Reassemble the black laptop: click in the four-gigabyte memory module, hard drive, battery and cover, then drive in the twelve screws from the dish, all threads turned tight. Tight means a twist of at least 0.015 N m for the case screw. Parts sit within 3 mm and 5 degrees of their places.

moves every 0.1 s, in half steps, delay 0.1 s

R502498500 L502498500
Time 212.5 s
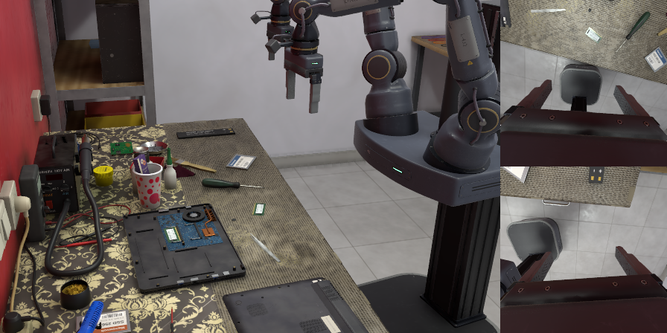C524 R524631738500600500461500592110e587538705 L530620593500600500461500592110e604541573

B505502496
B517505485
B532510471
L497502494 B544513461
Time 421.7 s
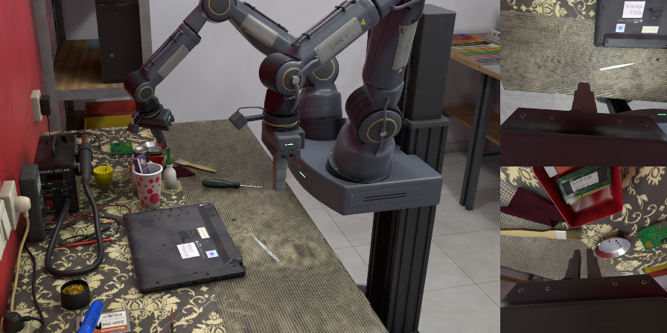C524 R429677673520587545408501540009e474575667 L513636511500600499477501597000e573538542

R440540555502510502500
R464534551502506502500
R485520531
hold
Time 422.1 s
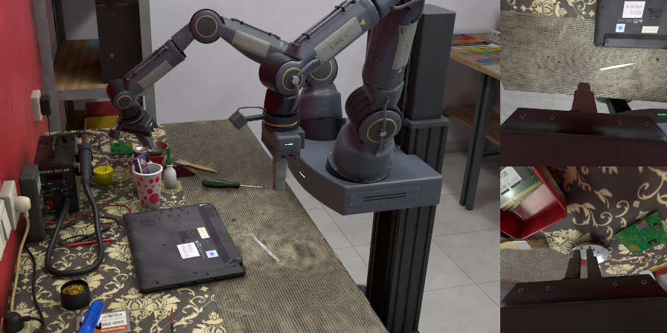C524 R420684683523587545411500545009e468587670 L513636511500600499477501597000e573538542

hold
hold
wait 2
R502498500
R502498498
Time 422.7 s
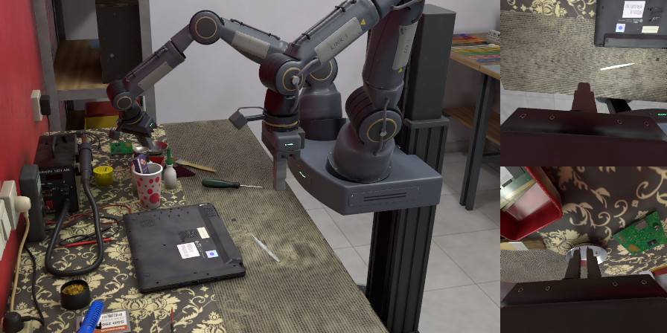C524 R420684682522587545411500545009e468587669 L513636511500600499477501597000e573538542

hold
hold
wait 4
R501498518
R497498533
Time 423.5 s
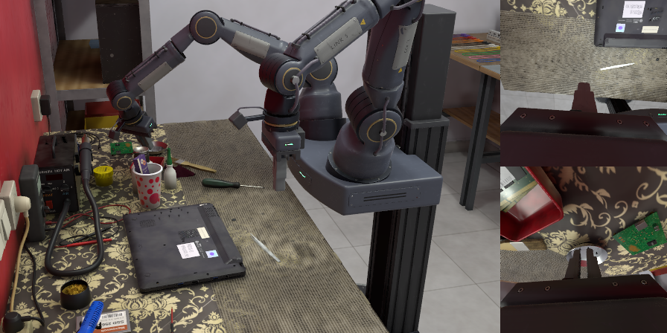C524 R420684682522587545411500545009e469587670 L513636511500600499477501597000e573538542

R496500537
R497500531
R499504518
R499508506
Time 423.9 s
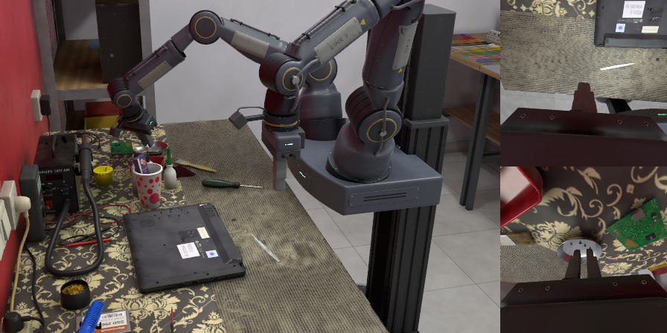C524 R419684690522587545411500545009e468588673 L513636511500600499477501597000e573538542

R502512500
R502512500
R502508502
R502504502
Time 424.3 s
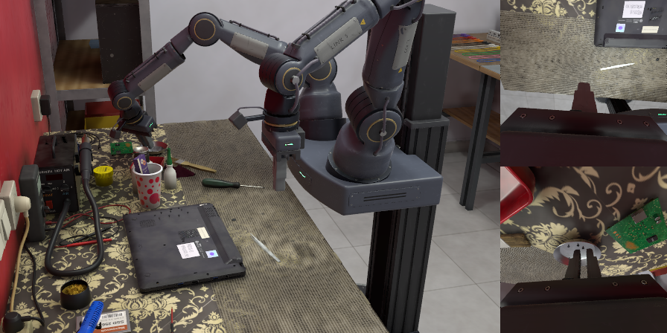C524 R419687690522587545411500545009e468589673 L513636511500600499477501597000e573538542

R502502500
hold
hold
hold
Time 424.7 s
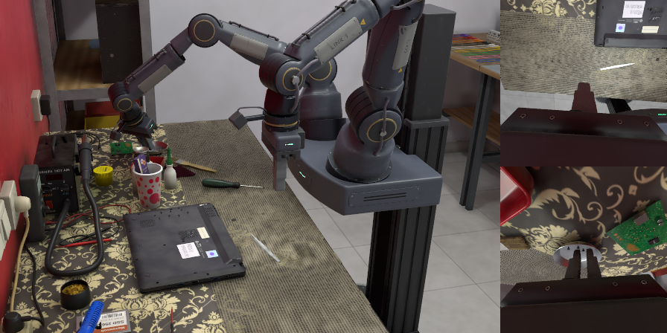C524 R419688690522587545411500545009e468590673 L513636511500600499477501597000e573538542

R500498502500500500490
hold
hold
hold
hold
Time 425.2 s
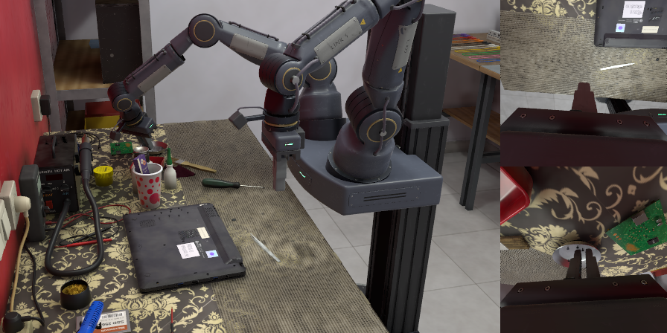C524 R418687690522587545411500545003e468590673 L513636511500600499477501597000e573538542

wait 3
R502488500
R505474495
R516460473500496500500
R528454447500490500500
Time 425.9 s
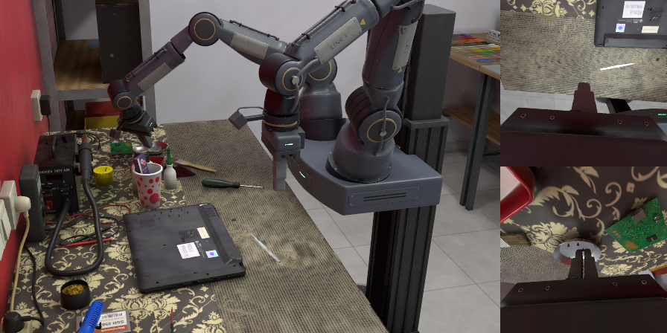C524 R419684689522587545411500545003e469585672 L513636511500600499477501597000e573538542

R538452425500484500500
R549456415500482500500
R553458414500480500500
R555456416500480500500
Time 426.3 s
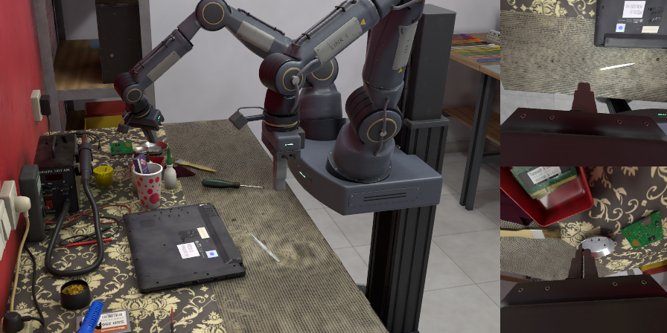C524 R428675672516587547406499534003e476572665 L513636511500600499477501597000e573538542

R555454416500480498500
R555454416500480498500e533458476
R553456418500480500500
R551460417500480500500
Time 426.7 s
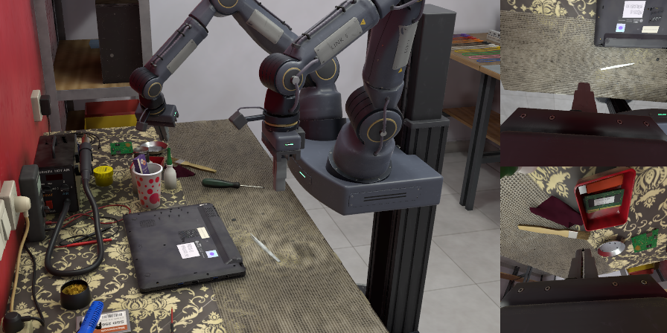C524 R439665654509587549402500518003e484562659 L513636511500600499477501597000e573537542

R550464413500480500500
R548468409500480500500
R543474406500478498500
R539486402500478498500
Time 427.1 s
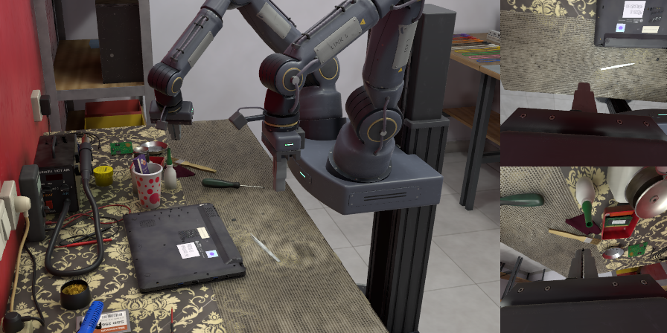C524 R449657634501586550400499503003e490558650 L513636511500600499477501597000e573538542

R532500397500478500500
R521514397498478500500
R512530399498478500500
R504544402500480500500
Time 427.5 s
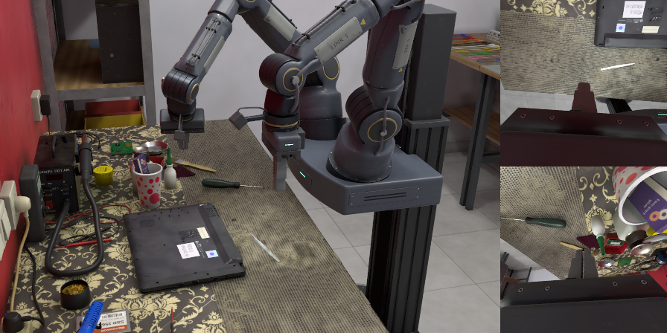C524 R455658614494587550401500488003e491561640 L513636510500600499477501597000e573538542

R495556408500482500500
R486564413498484500500
R479570422498486500500
R476572429498488502500
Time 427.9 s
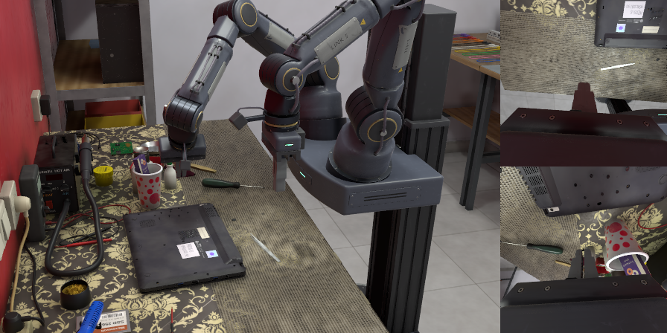C524 R453671592487586549404501474003e489580620 L513636510500600499477501597000e573538542

R487558433498492502500
R501536443
R504522465498498500500
R502516489
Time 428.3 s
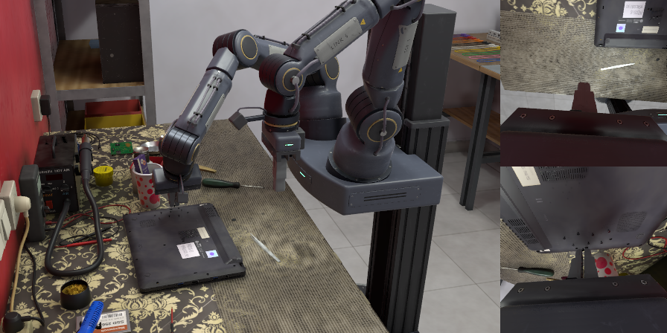C524 R451682578484586548405500469003e491593611 L513636510500600499477501597000e573538542

R500512502
R501510504
hold
hold
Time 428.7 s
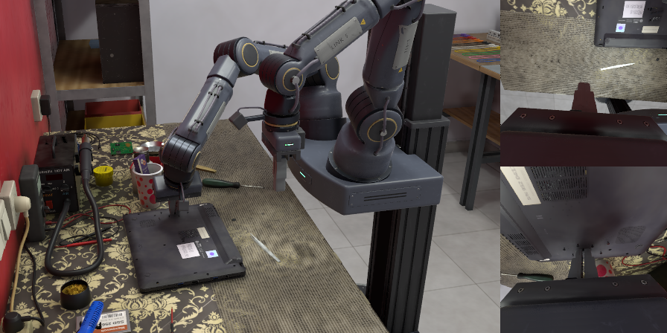C524 R451685577484587547405500469003e491595610 L513636511500600499477501597000e573538542

R500500502500500500510
R500500502500500500507
hold
hold
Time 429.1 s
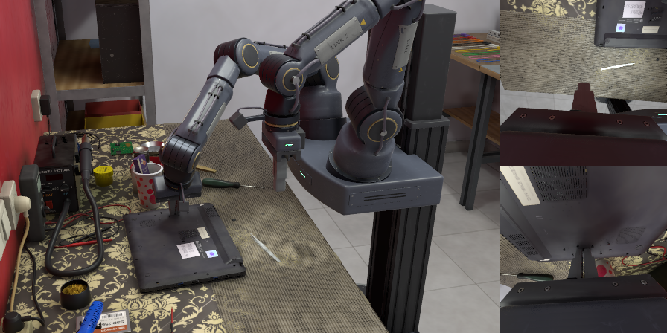C524 R451685577484587548405500469013e491595610 L513637510500600500477501597000e573538542

R500496502
R502496502
hold
hold
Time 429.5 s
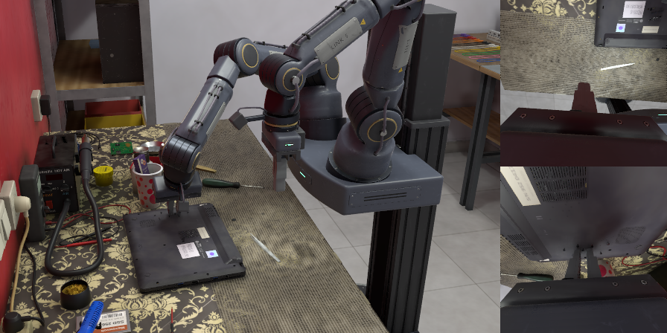C524 R451685577484587547405500469009e491595610 L513636510500600499477501597000e573538542

R500498502
hold
hold
hold
hold
hold
R501498504
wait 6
R502488502
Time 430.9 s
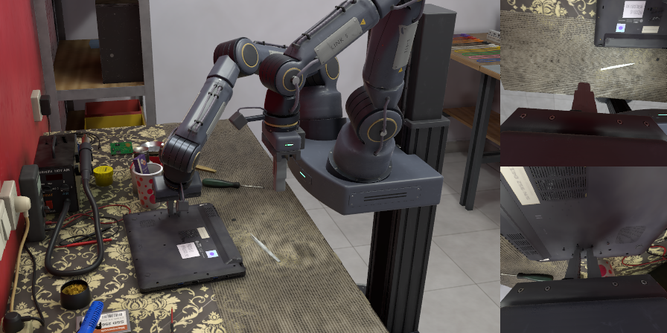C524 R451685577484587547405500469009e491595610 L513636510500600499477501597000e573538542

R503472506
R508454525498504500500
R516438548498510500500
R524424561498516498500
